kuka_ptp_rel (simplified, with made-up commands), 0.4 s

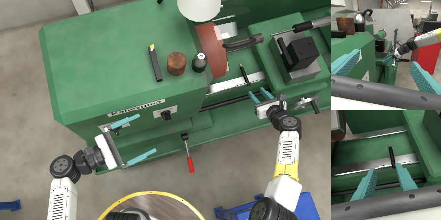R joints 5 37 5 82 47 34 93, 820 -62 120, 57 54 -62, 72 -69 6, 42. L joints 25 -31 -21 135 74 72 56, 396 224 371, 82 -56 -7, -56 -80 -21, 110. Camera 258 66 1275, 26 15 -96, 48 -88 0

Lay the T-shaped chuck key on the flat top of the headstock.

R: PTP_REL {A1 -7.48, A2 13.57, A3 -8.34, A4 -20.65, A5 -7.37, A6 8.54, A7 15.50}
L: PTP_REL {A1 0.03, A2 -0.09, A3 -0.04, A4 0.02, A5 -0.05, A6 0.05, A7 0.04}
